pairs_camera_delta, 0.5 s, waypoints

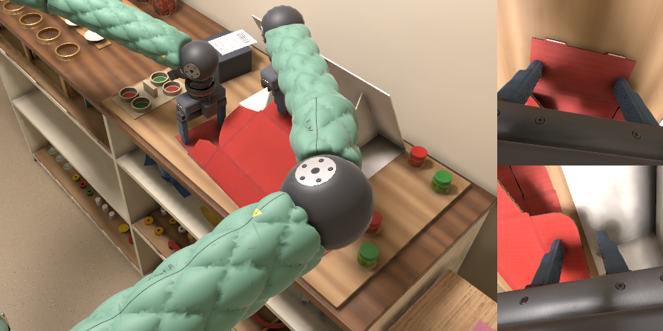R 95 -142 1225, 14 60 79, 79 -55 28, 44. L -111 -86 1341, -1 69 72, 80 -43 42, 94. Base. Camera 939, 1 -69 -72

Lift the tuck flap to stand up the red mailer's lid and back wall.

R: position x=+2 y=-9 z=-7 rotation rx=+0.3 ry=+0.2 rz=-0.2 grip=-1 | L: position x=-1 y=+8 z=+7 rotation rx=-0.2 ry=+0.2 rz=+0.2 grip=+1 | base forward=+0 left=+0 turn_left=+0.0
